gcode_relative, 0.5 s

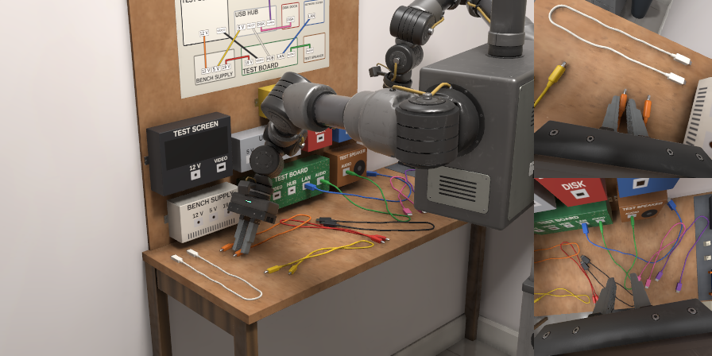R 446 -252 215, 26 -3 -97, -9 -100 0, 26. L 582 151 16, -1 50 -87, 100 1 0, 14. Base. Camera -486 1358 780, 59 -73 -35, -78 -63 -2

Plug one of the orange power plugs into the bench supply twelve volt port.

T2 G91 G1 X-4.8 Y3.5 Z10.8 A0.1 B-0.2 C-3.1 S9.2
